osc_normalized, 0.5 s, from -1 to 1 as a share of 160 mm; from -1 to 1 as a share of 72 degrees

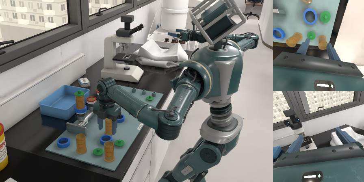R 492 -428 1195, 100 1 -1, 1 -100 1, 110. L 277 513 990, 1 -1 -100, -99 -14 -1, 58. Base. Camera -373 1225 1662, 51 -73 -45, -81 -59 3

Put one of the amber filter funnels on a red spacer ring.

[0.000, 0.000, 0.000, 0.000, 0.000, 0.000, -1.00, -0.170, 0.144, -0.074, 0.000, 0.000, 0.000, -0.06, 0.000, 0.000, 0.000]
